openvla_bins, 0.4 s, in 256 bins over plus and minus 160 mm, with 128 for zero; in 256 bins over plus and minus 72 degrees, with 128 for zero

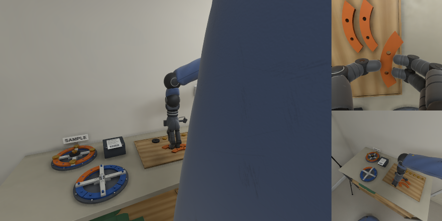R 39 198 847, 1 96 26, 22 25 -94, 21, tips 0 -23 159, 15 21 160, -15 21 160. Base. Camera 491, -1 -97 -26

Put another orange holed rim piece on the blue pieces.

43 137 97 128 149 134 11 128 128 128 128 128 128 128 128 128 128 128 128
